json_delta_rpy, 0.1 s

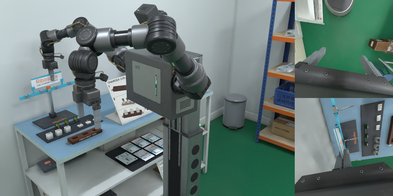R 297 -795 1078, 0 0 -100, -16 99 0, 1. L 545 204 1232, 0 0 -100, 0 100 0, 110. Base. Camera 979 1101 1703, -57 -73 -38, -79 62 -2

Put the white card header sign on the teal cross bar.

{"right": {"grip": 0.16}}
